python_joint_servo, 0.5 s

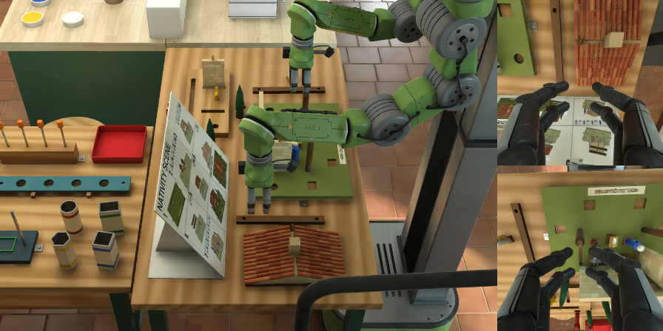R joints -12 -47 71 85 126 140 48, 354 -141 172, 1 0 -100, 0 100 0, 22, tips 18 -18 146, 18 20 146, -18 16 146, -18 -16 146. L joints 14 -15 63 57 49 -134 -55, 479 296 156, -1 1 -100, 1 100 1, 34, tips 18 25 146, 18 -25 146, -18 -25 146, -18 25 146. Torso joints 824. Base. Camera 517 1375 1383, -1 -70 -71, -100 1 1
right.servo_j([-0.204, -0.828, 1.245, 1.490, 2.202, 2.442, 0.836])
right.gripper.move(0.022)
right.move_thumb(0.018, -0.018, 0.146)
right.move_index(0.018, 0.020, 0.146)
right.move_middle(-0.018, 0.016, 0.146)
right.move_ring(-0.018, -0.016, 0.146)
left.servo_j([0.237, -0.253, 1.094, 0.998, 0.854, -2.334, -0.957])
left.gripper.move(0.034)
left.move_thumb(0.018, 0.025, 0.146)
left.move_index(0.018, -0.025, 0.146)
left.move_middle(-0.018, -0.025, 0.146)
left.move_ring(-0.018, 0.025, 0.146)
torso.move(0.824)
base.move(0.000, 0.000, 0.000)

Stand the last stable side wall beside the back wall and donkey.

right.servo_j([-0.065, -0.522, 1.325, 1.141, 2.143, 2.519, 0.638])
right.gripper.move(0.029)
right.move_thumb(0.018, -0.022, 0.147)
right.move_index(0.018, 0.022, 0.147)
right.move_middle(-0.018, 0.021, 0.147)
right.move_ring(-0.018, -0.021, 0.147)
left.servo_j([0.237, -0.257, 1.097, 1.001, 0.854, -2.335, -0.956])
left.gripper.move(0.033)
left.move_index(0.018, -0.024, 0.146)
left.move_middle(-0.018, -0.024, 0.146)
left.move_ring(-0.018, 0.024, 0.146)
